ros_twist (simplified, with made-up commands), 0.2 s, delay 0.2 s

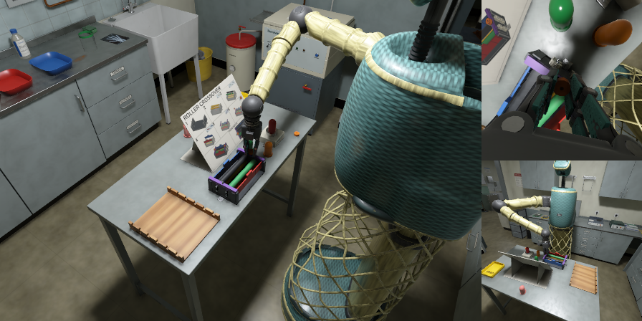R 548 -70 108, 0 1 -100, -98 -19 0, 23. Base. Camera 134 951 1105, 30 -65 -70, -91 -42 0

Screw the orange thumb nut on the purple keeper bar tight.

twist: {linear: {x: 0.000, y: 0.000, z: 0.000}, angular: {x: 0.00, y: 0.00, z: -0.01}}
gripper: {position: 0.035}
cmd_vel: {linear: {x: 0.000, y: 0.000}, angular: {z: 0.00}}
